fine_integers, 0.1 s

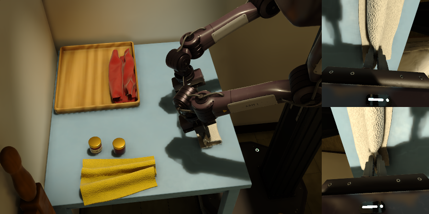R 301 -100 29, -37 0 -93, 93 0 -37, 6. L 302 78 28, -38 0 -93, -93 0 38, 7. Base. Camera 547 810 1039, -8 -65 -75, -99 12 0
30132,-9961,2941,-20143,-20113,3828,578,30160,7806,2849,20074,-20132,-3936,734,0,0,0

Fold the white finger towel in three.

30079,-9939,2996,-20127,-20113,3847,645,30119,7835,3009,20066,-20127,-3955,639,-14,12,3
